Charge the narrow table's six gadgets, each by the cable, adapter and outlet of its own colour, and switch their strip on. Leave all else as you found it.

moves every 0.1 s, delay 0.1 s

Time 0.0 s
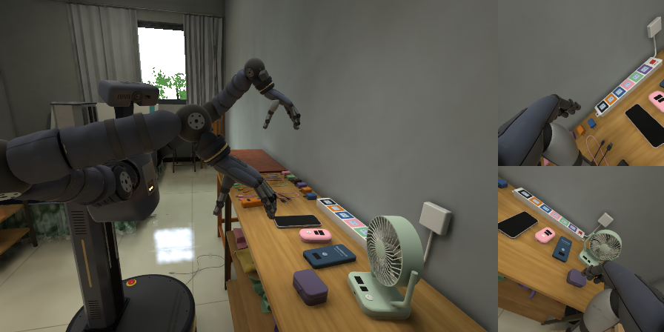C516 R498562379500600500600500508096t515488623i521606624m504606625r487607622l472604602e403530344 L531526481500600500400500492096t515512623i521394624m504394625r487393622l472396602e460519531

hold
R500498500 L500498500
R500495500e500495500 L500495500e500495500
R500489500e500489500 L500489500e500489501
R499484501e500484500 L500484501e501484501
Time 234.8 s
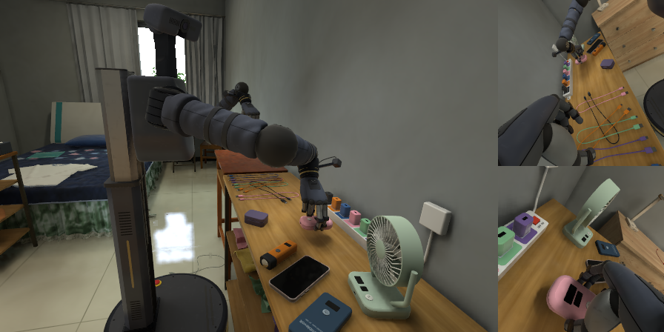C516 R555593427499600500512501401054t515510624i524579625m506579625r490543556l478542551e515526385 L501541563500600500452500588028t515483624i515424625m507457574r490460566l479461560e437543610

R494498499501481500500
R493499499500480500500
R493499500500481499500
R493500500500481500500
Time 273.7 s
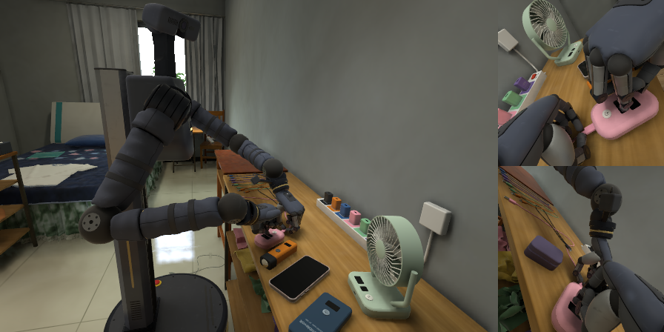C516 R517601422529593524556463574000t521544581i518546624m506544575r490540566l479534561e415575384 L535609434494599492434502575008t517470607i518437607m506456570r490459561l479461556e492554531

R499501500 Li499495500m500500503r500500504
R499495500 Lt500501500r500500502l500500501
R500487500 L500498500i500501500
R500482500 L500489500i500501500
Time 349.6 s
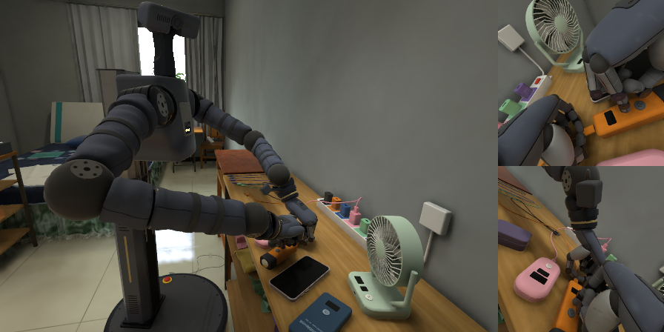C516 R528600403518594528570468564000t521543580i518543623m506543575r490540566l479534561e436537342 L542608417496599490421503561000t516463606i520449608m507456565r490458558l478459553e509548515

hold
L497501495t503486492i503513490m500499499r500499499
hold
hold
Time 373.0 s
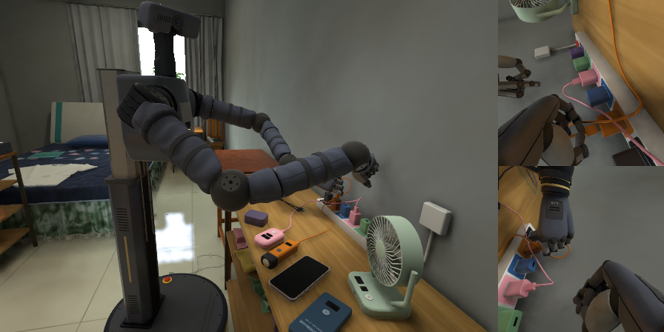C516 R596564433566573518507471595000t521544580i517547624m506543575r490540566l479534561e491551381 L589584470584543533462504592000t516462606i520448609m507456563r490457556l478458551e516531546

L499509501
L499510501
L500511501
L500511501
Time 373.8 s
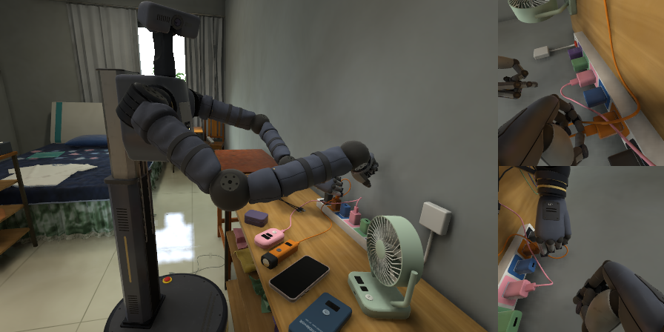C516 R596563433566573518507471595000t521544580i517547624m506543575r490540566l479534561e491551381 L589586470584543533462505592000t515462606i520448608m507456563r490457556l478458551e515532546

hold
L500506501t503492496i501509494r500500501l500501501
L500503501500500500500t501505503i499494501m500501505r500501502l501502502
L500501500t499519505i496478503m500501509r500501505l501501505
L500500500t498523505i494471503m500500508r500502505l501501505
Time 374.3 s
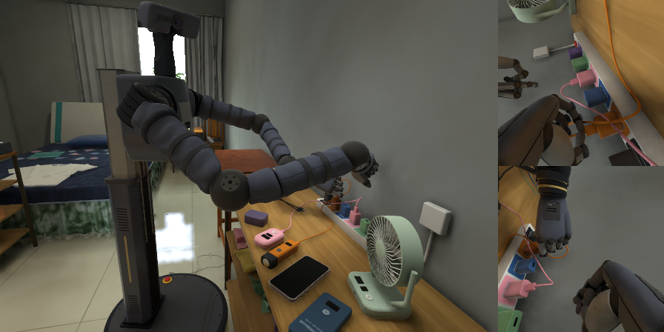C516 R596564433566573518507471595000t521544580i517547624m506543575r490540566l479534561e491551381 L589586470584543533462505592000t516463606i520446608m507456565r490457557l478459552e515533546

Lt499522503i495471503m500500506l500501504
Li498487500m500500504r500500502l500500502
Li500497500r500500502l500500502
L499499500t500501500i500502500
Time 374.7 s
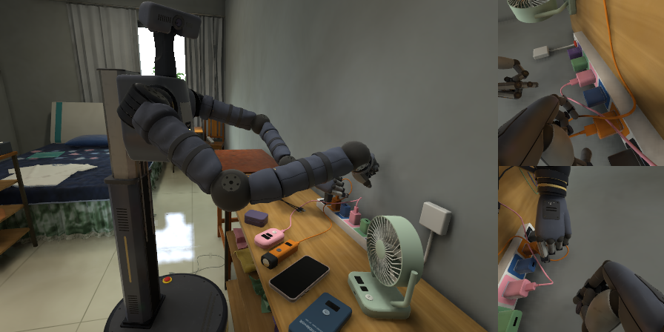C516 R596564433565573518507471595000t521544580i517547624m506543575r490540566l479534561e491551381 L589586470584543533462504592035t515486611i515417612m507457573r490459562l478460557e516532546

L495497498r500500502
L491494497r500500502l500500501e502495499
L489493496
L489493496
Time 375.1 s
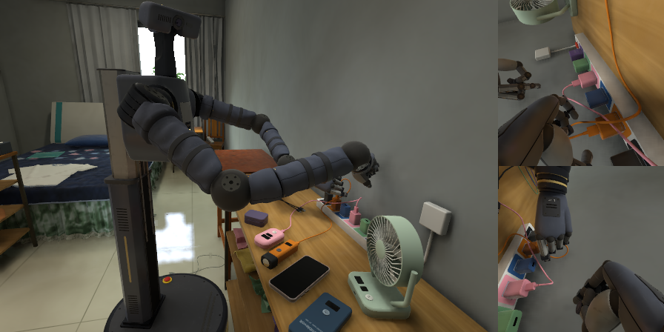C516 R596564433565573518507471595000t521544580i517547624m506543575r490540566l479534561e491551381 L587584469584543533462504592035t515487611i515418612m507457575r490459564l478460558e516531546

L487492495r500501501l501501501
L486490494
L483488493500500501500
L483486494499499504500
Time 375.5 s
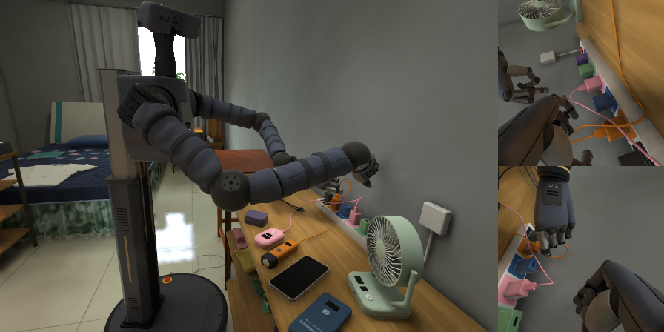C516 R596564433565573518507471595000t521544580i517547624m506543575r490540566l479534561e492551381 L582581467584543533462505592035t515487611i515418612m507457575r490459566l479461560e516530546

L487486495497499508500
L491487497496500511500e503483503
L494487498495500513500e502483506
L495487498495500513500e501486507
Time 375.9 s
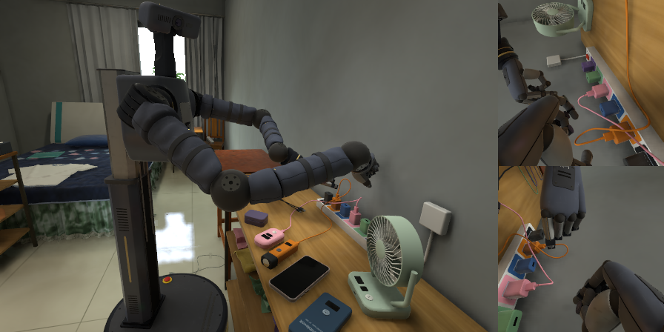C516 R596564433565573518507471595000t521544580i517547624m506543575r490540566l479534561e492551381 L576575464579552531461504592035t515487611i515418612m507457575r490460566l479461560e517525547

L494487498495500513500e501487505
L494487498495500513500e501485505
L495486498495500513500
L495488498495500513500
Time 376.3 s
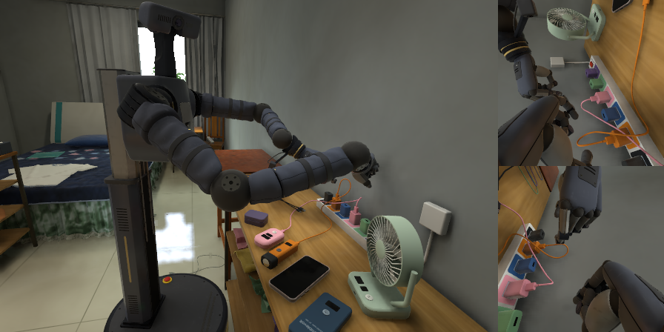C516 R596564433565573518507471595000t521544580i517547624m506543575r490540566l479534561e492551381 L573570463566570526460503592035t515487611i515418612m507457575r490460566l479461560e517518550

L495489498496500512500
L496490499496500510500
L498493499
L499498500
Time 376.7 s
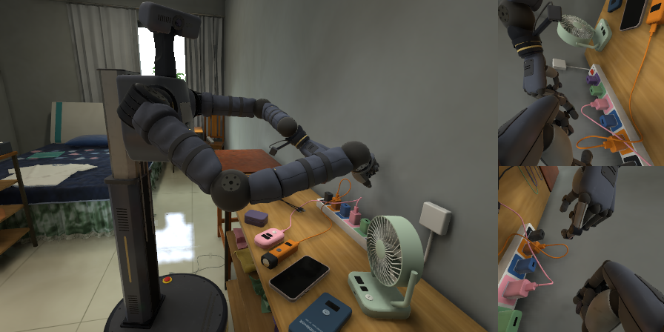C516 R596564433565573518507471595000t521544580i517547624m506543575r490540566l479534561e492551381 L571566462554582521460503592035t515487611i515418612m507457575r490460566l479461560e517514552

hold
hold
R492505514499500503500e499499498 L492502515497496503500t501496496i501504496
R484510528498499507500 L483503532493492506500t502489495i502512496
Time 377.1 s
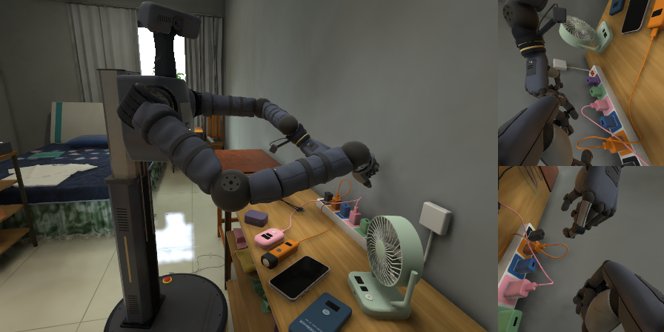C516 R595565435564575518508471595000t521544580i517547624m506543575r490540566l479534561e491551381 L569566464552583521458503591034t515487611i515419611m507457575r490460566l479461560e517514554

R479512539496498509500 L477503545491490507500t502489496
R476514544496498511500 L474504549490489507500t501490498i501509499e479507549
R475515544496499511500 L473504549490488508500t501492500i501506500e475505549
R475516543496498511500 L473504548491487509500t501494500i501505500e472504546
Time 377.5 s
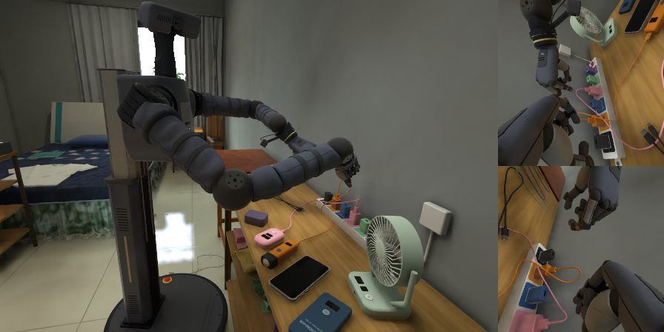C516 R586570450554583515509477597000t521544580i517547624m506543575r490540566l479534561e492551383 L560568481542589516445510583017t517475607i517431608m507457575r490460566l479461560e511517569

R476516543496498512500 L474504548492487509500t501496500i501505500e468503546
R476516544496498512500 L474505549492487509500t500499499i500503499e464501545
R476515544496498511500 L474505550492487510500t500494496i502512495m500500498r500500498l500500498
R475515544496498511500 L473505549493487510500t500499500i500502500m499500500r500500501l500499500
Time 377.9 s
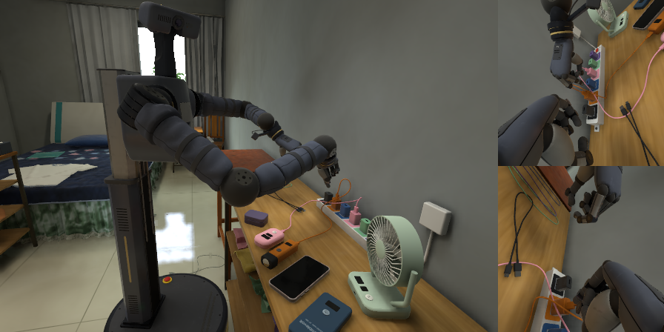C516 R573578470537593510509486599000t521544580i517547624m506543575r490540566l479534561e497552393 L546570505525596510427512568007t517469606i518438607m507457574r490460565l479461559e492518593

R475515543497498512500 L473505548494487510500t500499499i500503499r500500501l500499500
R476516543497498512500 L474504548494487510500t501489496i501508496m500500498r500500499l500500499
R476516543497498511500 L474504549494487510500t500500501i499498501m500499500r499500500l500501500
R476516544497498511500 L475505548495487510500i499496502m500500501
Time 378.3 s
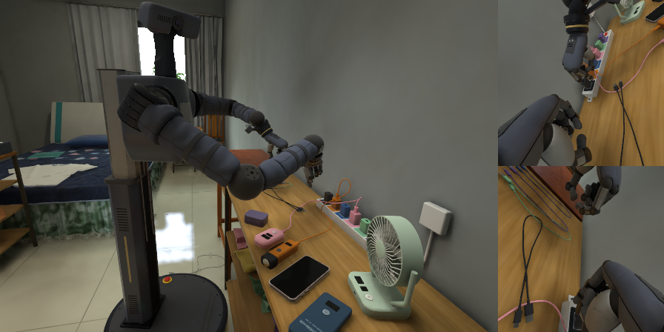C516 R564584486522597506509492599000t521544580i517547624m506543575r490540566l479534561e499553402 L535572522512599505416508553000t518463603i519445604m506457573r490460565l479460559e477517604

R475516544497498511500 L478504541497488509500m500500502r500500501
R477516542497498511500 L482503531498491507500
R481514535497498510500 L491502517499495504500
R485510527498498507500e504494523 L497501505
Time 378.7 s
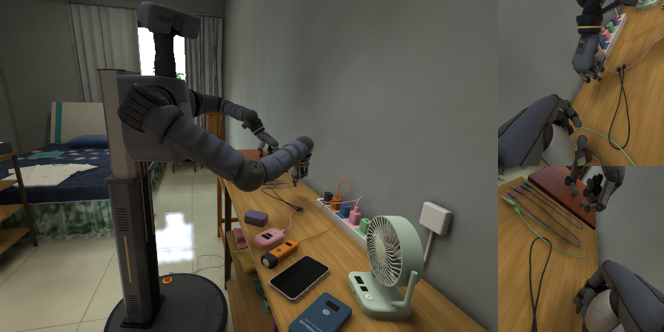C516 R552592506504600501506499600000t521544580i517547624m506543575r490540566l479534561e501553421 L526574539500600500408500539005t517468606i518438607m506457574r490460566l479461559e456513613

R491505515499499504500e503494511
Re501497503
R499500500
hold
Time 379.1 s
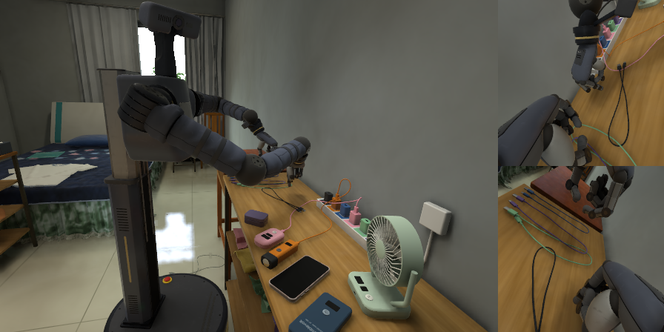C516 R549593510500600500505500600000t521544580i517547624m506543575r490540566l479534561e502552424 L526574539500600500408499539005t517468606i518438607m506457574r490460566l479461559e456513613

B500500499
B500500490
B500500473
R501500498 L501499498 B500500454
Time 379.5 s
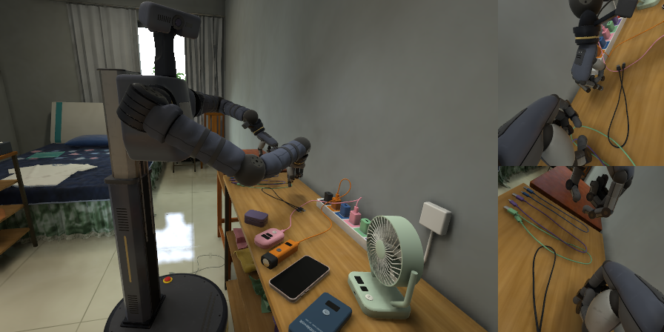C516 R550594506500600500508500600000t521544580i517547624m506543575r490540566l479534561e500552421 L527574535500600500409500542005t517468606i518438607m506457574r490460566l479461559e461513611

B500500442
R501500497 B500500438
L500500499 B500500442
B500500453
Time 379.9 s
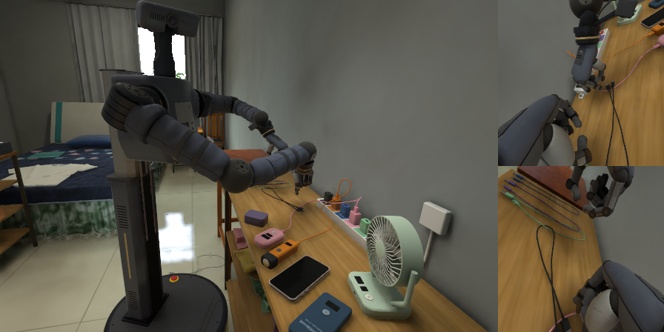C516 R553594484500600500524500597000t521544580i517547624m506543575r490540566l479534561e492552410 L536574517500600500417499555005t517468606i518438607m506457574r490460566l479461559e478513604

B500500469
R499500502 L500500502
R500500503 L500500503
hold
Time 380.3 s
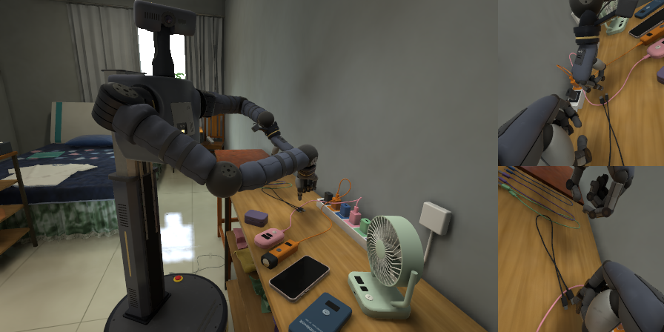C516 R553594474500600500531500595000t521544580i517547624m506543575r490540566l479534561e485552403 L538574508500600501421499562005t517468606i518438607m506457574r490460566l479461559e490513597

hold
hold
hold
hold
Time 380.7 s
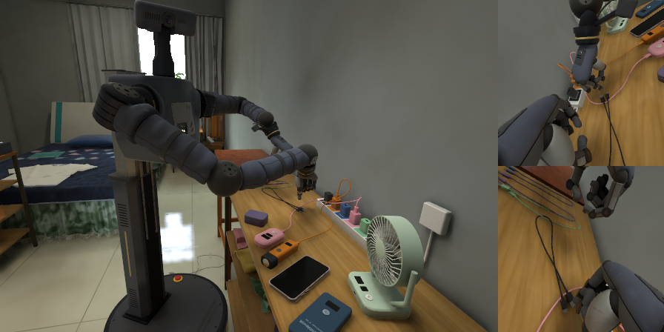C516 R553594475500600500531500595000t521544580i517547624m506543575r490540566l479534561e486552404 L538574508500600500421499561005t517468606i518438607m506457574r490460566l479461559e490513598

hold
R500508500e501499499
R501517500e501498499
R501521500500499500500e502497500
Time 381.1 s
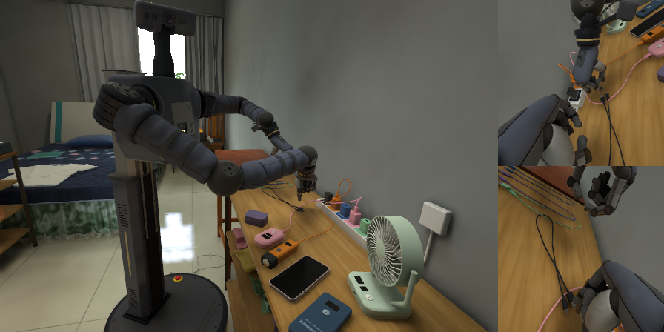C516 R554597475500600500531500595000t521544580i517547624m506543575r490540566l479534561e486551404 L538574508500600500421499561005t517468606i518438607m506457574r490460566l479461559e490513598

R501519501e502497501
R501515501e502497501
R501511500e502497500
R500507500e502497499
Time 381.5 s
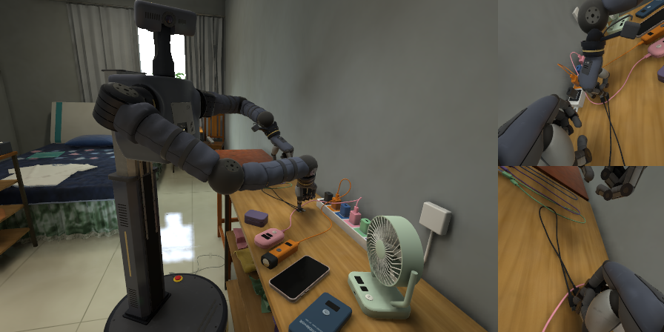C516 R554604475500600500530500595000t521544580i517547624m506543575r490540566l479534561e487550404 L538574508500600500421499561005t517468606i518438607m506457574r490460566l479461559e490513598

R500504499e501497498
R502502494
R504502488
R505502484
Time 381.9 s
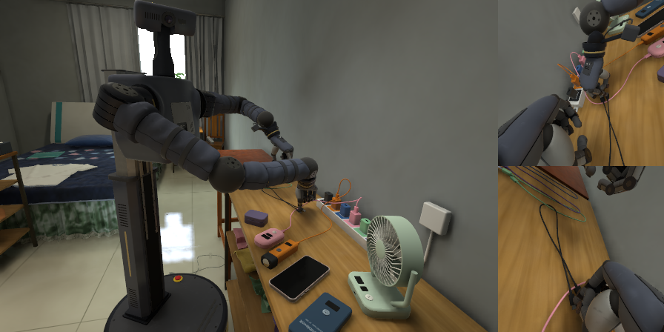C516 R555605474501600500530500595000t521544580i517547624m506543575r490540566l479534561e487549403 L538574508500600500421500561005t517468606i518438607m506457574r490460566l479461559e490513598

R506501482
R506500480
R505499479
R504500479
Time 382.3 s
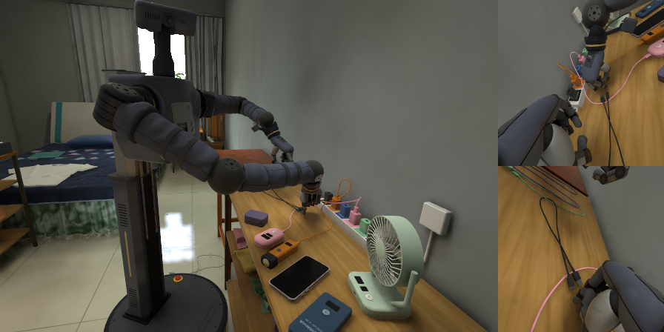C516 R557605466500600500530500595000t521544580i517547624m506543575r490540566l479534561e486549401 L538574508500600500421499561005t517468606i518438607m506457574r490460566l479461559e490513598

R504500478
R504500478
R504499481
R502497489
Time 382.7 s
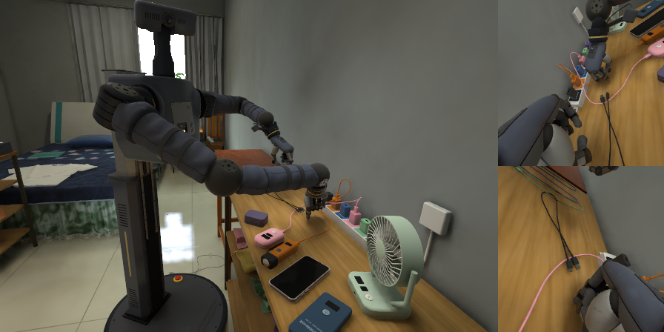C516 R559605456500600500530500595000t521544580i517547624m506543575r490540566l479534561e485549396 L538574508500600500421499561005t517468606i518438607m506457574r490460566l479461559e490513598

R500494496
R500488500
R500484500
R500483500
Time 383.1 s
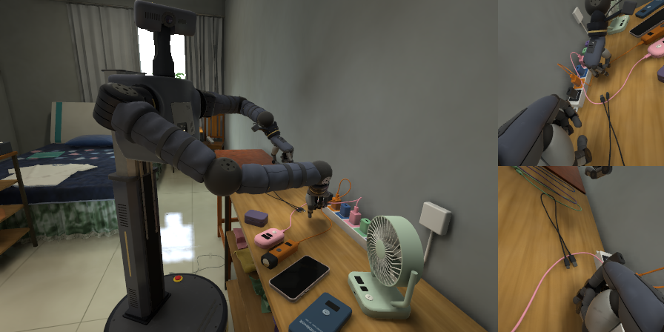C516 R559601455500600500530500595000t521544580i517547624m506543575r490540566l479534561e485548395 L538574508500600500421499561005t517468606i518438607m506457574r490460566l479461559e490513598

R500485500
R500491500
hold
hold
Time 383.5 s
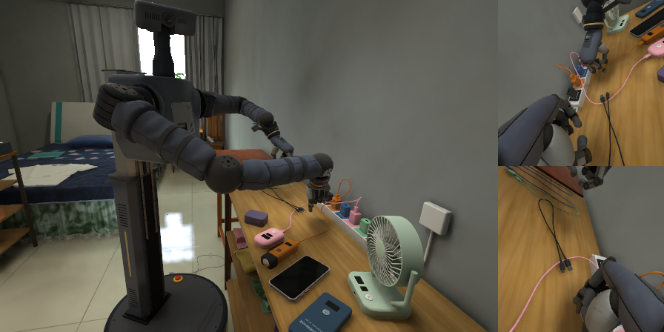C516 R559597455500600500530500595000t521544580i517547624m506543575r490540566l479534561e486545393 L538574508500600500421499561005t517468606i518438607m506457574r490460566l479461559e490513598

R500500500
R499500502
R496501513
R493503525e503500508
R491505533
R490506536
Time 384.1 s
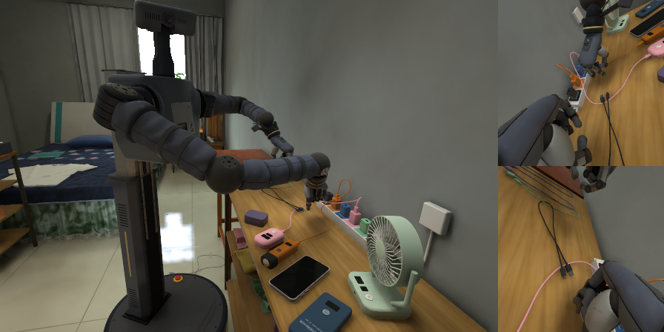C516 R558597460500600500530500595000t521544580i517547624m506543575r490540566l479534561e487546395 L538574508500600501421499561005t517468606i518438607m506457574r490460566l479461559e490513598

R491509532
R493511525
R496513514
R498513505e501501504
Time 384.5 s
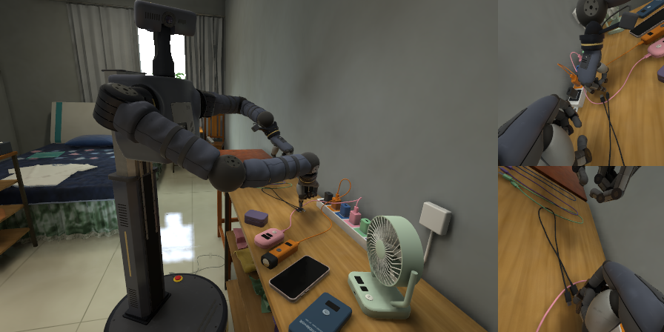C516 R554601474500600500530500595000t521544580i517547624m506543575r490540566l479534561e487548402 L538574508500600500421499561005t517468606i518438607m506457574r490460566l479461559e490513598

R500510500e502497500
R501506499e502496499
R500504499e502497499
R499504499e501497499
